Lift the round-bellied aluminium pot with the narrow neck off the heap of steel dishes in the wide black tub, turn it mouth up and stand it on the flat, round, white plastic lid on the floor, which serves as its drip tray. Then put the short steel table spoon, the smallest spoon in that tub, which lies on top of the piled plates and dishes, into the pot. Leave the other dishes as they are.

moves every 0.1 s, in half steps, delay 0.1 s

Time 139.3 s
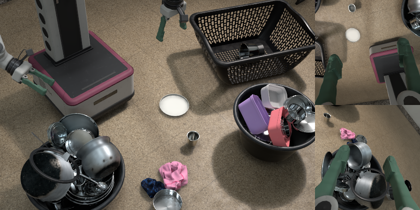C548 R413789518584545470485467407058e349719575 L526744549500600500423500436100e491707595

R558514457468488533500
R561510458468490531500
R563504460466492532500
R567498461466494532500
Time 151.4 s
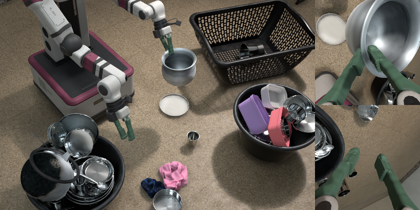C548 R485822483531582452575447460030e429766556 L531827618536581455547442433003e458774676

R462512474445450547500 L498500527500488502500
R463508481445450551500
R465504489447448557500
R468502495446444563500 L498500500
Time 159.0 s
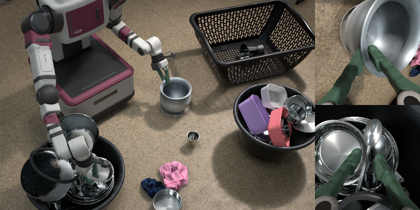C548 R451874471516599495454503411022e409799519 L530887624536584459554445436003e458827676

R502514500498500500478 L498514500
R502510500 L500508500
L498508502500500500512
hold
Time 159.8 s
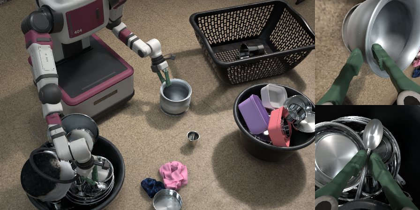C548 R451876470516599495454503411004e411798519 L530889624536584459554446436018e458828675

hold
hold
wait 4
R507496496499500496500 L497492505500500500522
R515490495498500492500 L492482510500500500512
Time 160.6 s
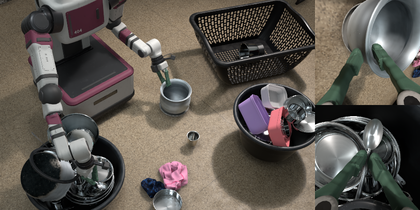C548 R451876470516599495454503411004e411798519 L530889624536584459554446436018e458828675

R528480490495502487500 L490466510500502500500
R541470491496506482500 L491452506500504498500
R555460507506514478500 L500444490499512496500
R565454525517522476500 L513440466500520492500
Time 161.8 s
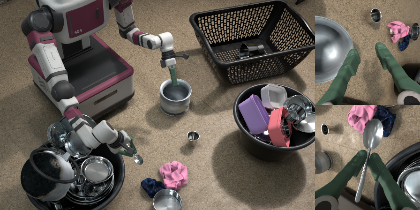C548 R493854495548586519425551458004e423799524 L539857592525578442502440420030e479833662

R583472582535532501500 L494432413496540482500
R581472583533534503500 L487426419494538481500
R582470585534534505500 L476418425491536479500
R577470584534534505500 L467416433490534482500
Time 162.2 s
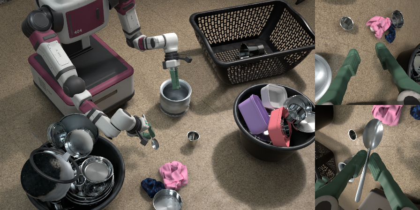C548 R514847516553580529417556497004e437797533 L537840571516572433466440428030e489832641

R570472579529532504500 L464420448490530484500
R560476571526526505500 L465428461491524486500
R542480552519520504500 L472446473492516490500
R525488531513514501500 L481466486492510493500
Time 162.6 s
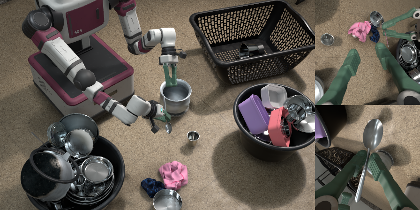C548 R529842532557575534418550527004e444795539 L529823560510566425445441441030e490830629

R512494516 L490484494
L497494497500502500500
R500500500
hold
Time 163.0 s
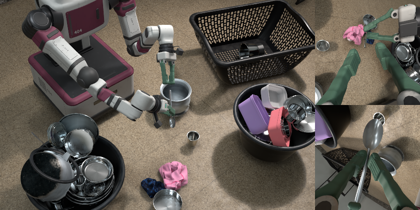C548 R531840535558574534419549532004e445795541 L527820559509564424441441444030e490829627

hold
L501508496498500500494
L503514487497500503500
L505524476497500503500
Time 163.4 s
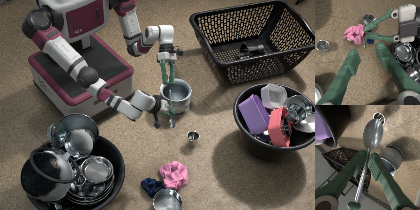C548 R531841535558574534419549532004e445795540 L528821558508563423442440445030e489829628

L507532468497498503500
L505532468497498503500
L502526473496500501476
L502518481
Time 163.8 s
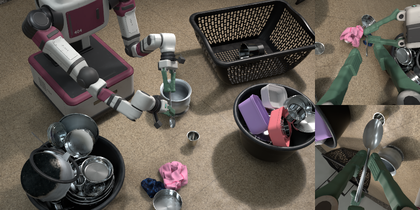C548 R531841535558574534419549532004e445795540 L529827552507562422443438446024e487829626

L502510489
hold
L500500498
hold
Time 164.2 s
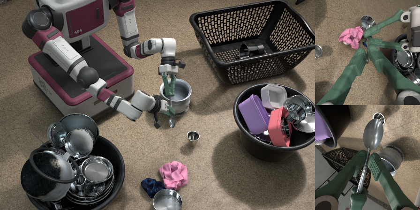C548 R531841535558574534419549532004e445795540 L529829549507561421443438446002e486829625

hold
R500498500500500500514
hold
hold
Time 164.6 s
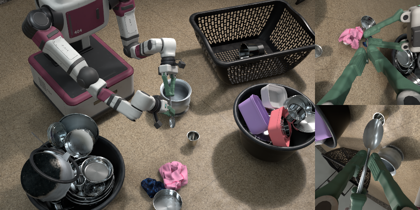C548 R531841535558574534419549532004e445795540 L529829549507561421443438446001e486829625

hold
hold
hold
R500500500500500500530
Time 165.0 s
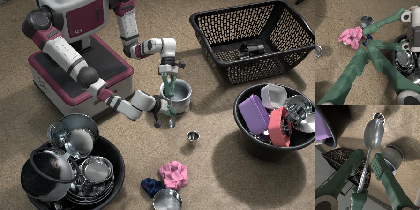C548 R531840535558574534419549532020e445795540 L529829549507561421443438446001e486829625

R498496498
R495488495 L502502502
R489478488502500500500 L509510512502498498500
R482468483 L516522525505496493500
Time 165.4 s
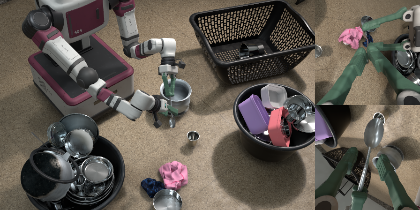C548 R531839535558574534419549532040e444795540 L529829549507561421443438446001e486829625

R476464483 L529538547509492486500
R472464484 L539556567512490479500
R470466484 L546564582513490475500
R471472488 L547564592517488474500
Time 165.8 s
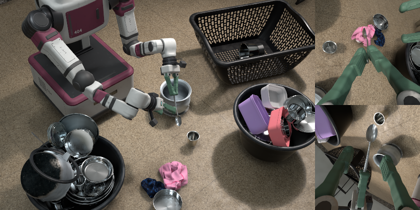C548 R525831530558574534419549533050e439799537 L537840561519565427439449439001e483833638

R478480492500500502500 L540562600517488474500
R485488497 L529556604516488472500
R494494499 L513546610515490474500
R498498498 L498534613516492480500
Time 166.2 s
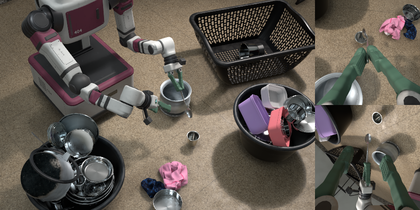C548 R521827529558574534419548533050e437800536 L544853584538568437437470429001e475834656

L479518613517494486500
L462504610516496490500
L452492600515498495500
L449486587514498499500
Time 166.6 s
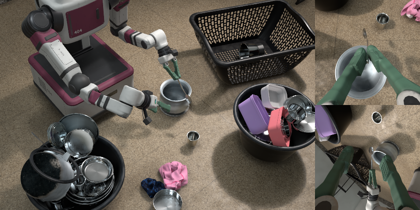C548 R521827529558574535419548533050e437800536 L538856609547571447437485424001e461829673

L460488562510498500500
L475490538506500501500
L487494517
hold
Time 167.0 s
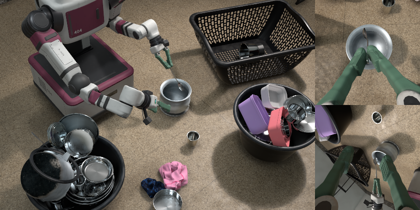C548 R521827529558574535419548533050e437800536 L531853621548574452437491423001e454825679

hold
hold
hold
L502512498502500502500
L503528497503500505500
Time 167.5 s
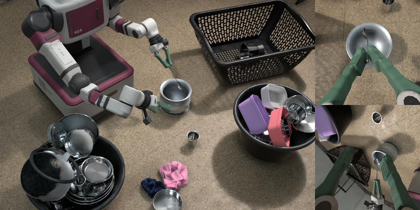C548 R520827529558574535419548533050e437800536 L531853621547574453437491423001e454825679

L505548495506500509500
L505566493510500510500
L502576491513500514500
L500578492513500514500
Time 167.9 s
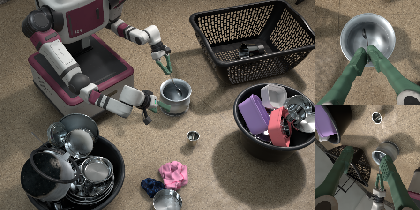C548 R520827529558574535419548533050e437800536 L532866619542580457438491422001e456827676

L501572494511500512500
L501560494508500509500
L503544493
L505532493502500502500
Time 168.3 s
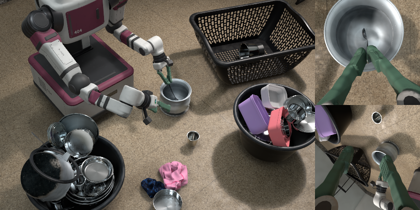C548 R521827529558574535419548533050e437800536 L532881618535586463439492422001e460830670

L505520493
L503512497
L502506500
hold
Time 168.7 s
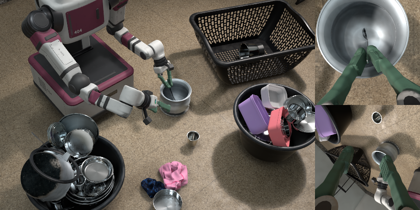C548 R521827529558574535419548533050e437800536 L533885617535586463438492422001e462831668

hold
L498500500500500502516
hold
hold
hold
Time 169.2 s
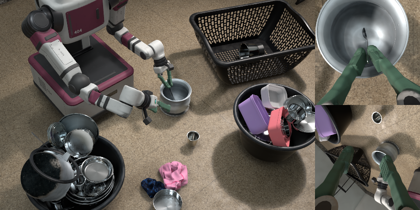C548 R521827529558574535419548533050e437800536 L533885617535586464439491422010e462831668

hold
hold
L500496502500500500504
L497490505
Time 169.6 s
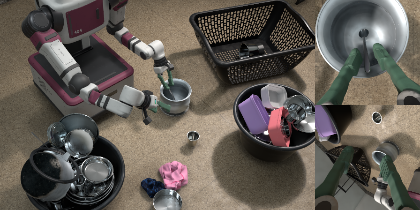C548 R521827529558574535419548533050e437800536 L533884617535586464439491422026e462831669

L490476508500500498540
L485462514500500498540
L479448519499500496540
L476436522500498492500
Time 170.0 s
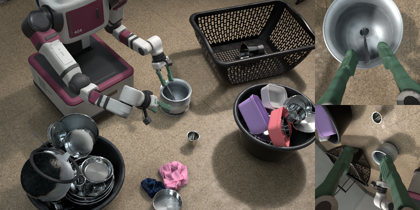C548 R521827529558574535419548533050e437800536 L529876620536586463438492422046e457829671

L476430524500496490500
L479432527500494490500
L485446524502496491500
L490464519501496494500
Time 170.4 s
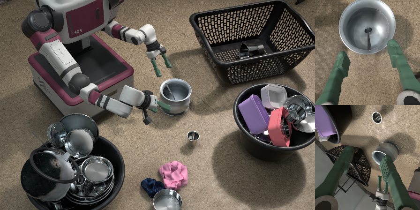C548 R521827529558574535419548533050e437800536 L525863625543583465441497420070e448827671

L494480510
L499492504
L500498500502500500500
L500500500
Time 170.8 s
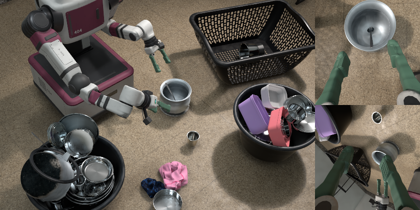C548 R521827529558574535419548533050e437800536 L524859627545582466442499419070e445825671

hold
hold
hold
hold
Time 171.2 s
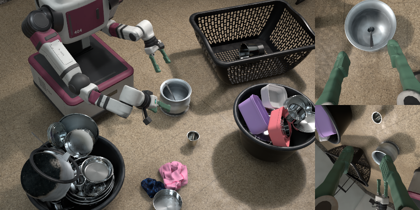C548 R521827529558574535419548533050e437800536 L524859627546582466442499419070e445826671

hold
hold
hold
hold
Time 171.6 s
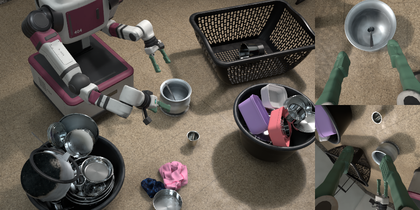C548 R521827529558574535419548533050e437800536 L524859627546582466442499419070e445826671

done
